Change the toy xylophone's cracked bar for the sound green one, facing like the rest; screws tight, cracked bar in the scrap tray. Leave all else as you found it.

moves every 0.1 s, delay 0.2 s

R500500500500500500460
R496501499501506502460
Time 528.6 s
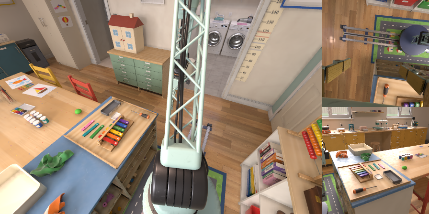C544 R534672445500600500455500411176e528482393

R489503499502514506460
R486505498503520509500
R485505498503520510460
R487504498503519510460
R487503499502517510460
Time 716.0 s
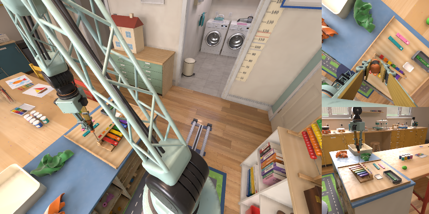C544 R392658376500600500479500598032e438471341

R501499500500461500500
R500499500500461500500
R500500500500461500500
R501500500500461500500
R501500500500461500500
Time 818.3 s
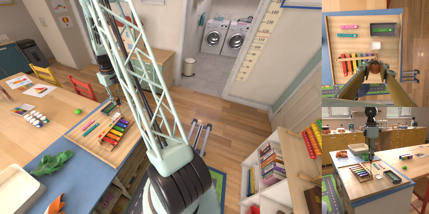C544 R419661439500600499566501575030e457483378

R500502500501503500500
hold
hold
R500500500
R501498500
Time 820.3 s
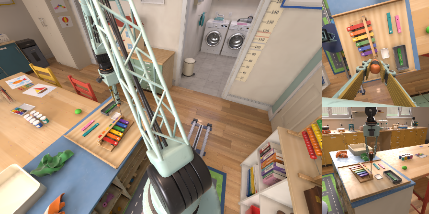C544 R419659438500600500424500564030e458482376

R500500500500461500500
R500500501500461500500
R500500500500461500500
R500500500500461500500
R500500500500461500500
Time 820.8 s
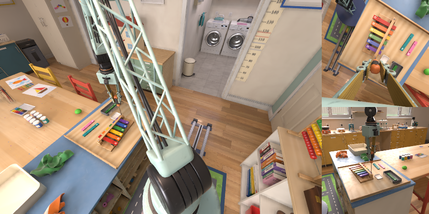C544 R420659438500600500400500495030e458482376

R501499500500461500500
R501499500500461500500
R500500500500461500500
R500500500500461500500
R500500500500461500500
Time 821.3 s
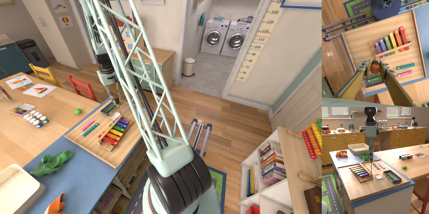C544 R420659438500600500431500428030e458481377

R501499500500462500500
R500500501500461500500
R500500501500461500500
R500500500500461500500
R500500500501461500500
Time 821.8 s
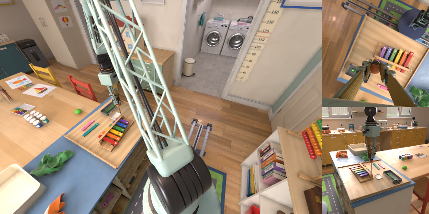C544 R420659438500600500491500400030e458482377

R500500500501461500500
R500500500500461500500
R500500500500465500500
R500499500500471500500
R500499500500479500500
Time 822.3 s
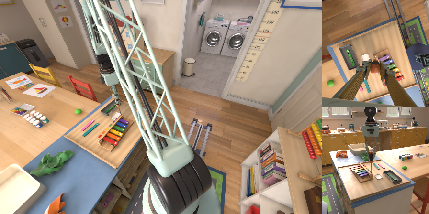C544 R420660438500600500561500421030e458482377

R500500500500487500500
R500500500500493500500
hold
hold
hold
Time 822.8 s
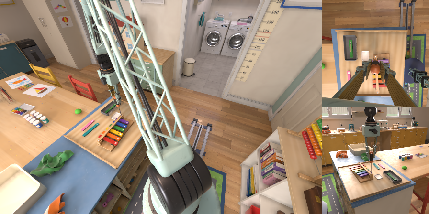C544 R420659438500600500581500442030e458482377

R501501500
R501502500
R501505500500499500500
R501506500500502500500
R500504500500517500500
R500503499500532500500
R500503499500538500500
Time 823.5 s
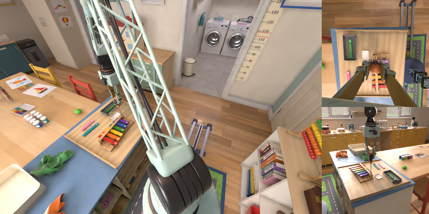C544 R420661438500600500581500441031e458482377

R500503499500539500500
R500503500499540500500
R500503500499540500500
R500503500500539500500
R500503499500540500500
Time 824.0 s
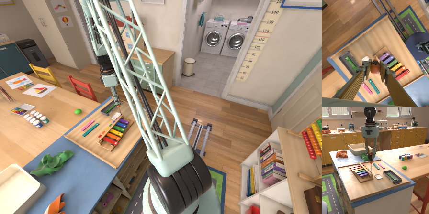C544 R420661438500600500518500402030e458482377

R499503499500540500500
R499503500500540500500
R499503500500539500500
R500503500500540501500
R500503500500539501500
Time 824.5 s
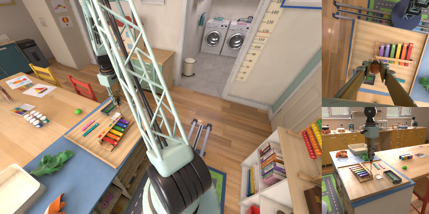C544 R420661438500600500446500416030e457482377

R500503500500540500500
R499503500500540500500
R499503500500539500500
R499503500500539500500
R499503500500540500500
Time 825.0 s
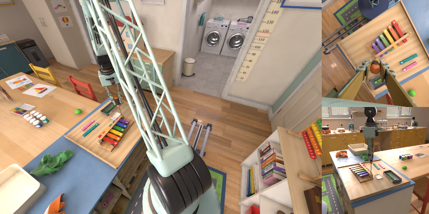C544 R420661438500600500405500468030e458482377

R499503500500540500500
R500503500500537501500
R500503501500528500500
R500503500500518500500
R500503500500515500500
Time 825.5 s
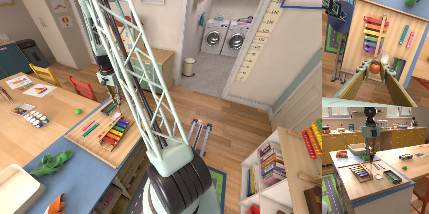C544 R420661438500600500410500543030e457482377

R500503500500515500500
R500503500500515500500
R500503500500515500500
R500503500500515500500
R500503500500515500500
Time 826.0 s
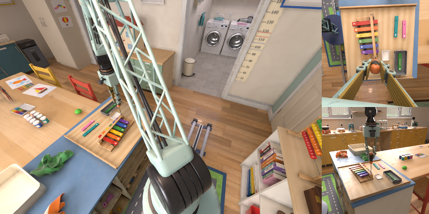C544 R420661438500600500423500563030e457482377

R500503500500515500500
R500503500500515500500
R500500500500499500500
R500500500500494500500
hold
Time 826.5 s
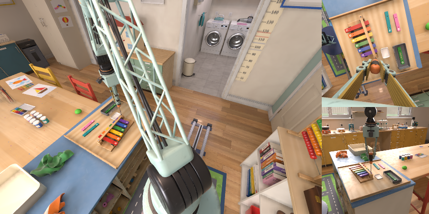C544 R419661438500600500441500581030e457482377

hold
hold
R500498500
R500494500
R502488500500501501500
R505484501501503502500
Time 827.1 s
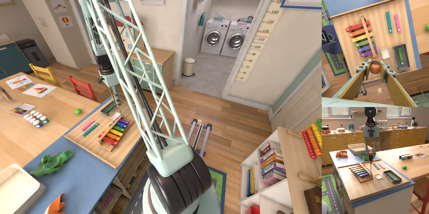C544 R420661438500600500437500577030e457482377

R515489504503510508500
R525496507505517513500
R527500507504516514500
R520501506502512511500
R515502504501510507500
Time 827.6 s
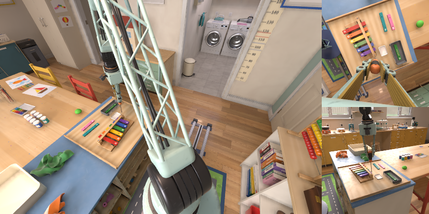C544 R427656440488599507452488587030e470475374

R513503504501509506500
R513502504502508507500
R513503503501508507500
R513503504500508507500
R512503504500508507500
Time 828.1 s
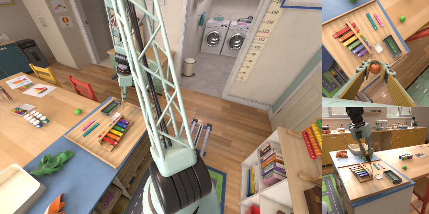C544 R435657442475596513471479593030e479473377

R512503504500507507500
R512503503500507507500
R512503504500508508500
R514505504500510509500
R516507506500511511500
